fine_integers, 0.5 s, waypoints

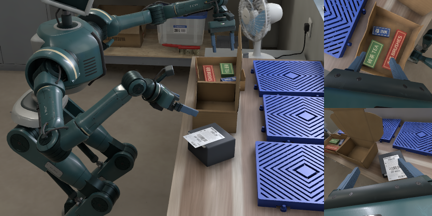R 523 -257 179, 62 54 -57, 66 -75 0, 110. L 574 369 117, 17 -30 -94, -92 -39 -4, 68. Base. Camera 780 -1599 948, -21 84 -50, 97 23 -2
52343,-25707,17881,-23654,-8885,-12467,11000,57361,36886,11705,24445,-16369,4689,6829,0,0,0

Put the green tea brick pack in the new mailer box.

52344,-25713,17875,-23644,-8887,-12467,11000,59058,38071,7440,22702,-18578,3419,6829,-3,-16,0
